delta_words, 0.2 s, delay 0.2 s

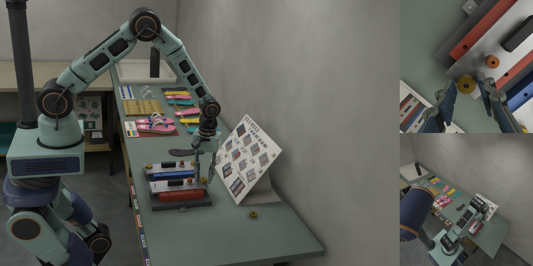R 72 740 1233, 1 100 0, -97 1 26, 36. Base. Camera 1559, 3 41 91, 100 -8 0

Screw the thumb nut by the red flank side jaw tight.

R right 0 ccw 38 tipleft 1 close 12 B500500500
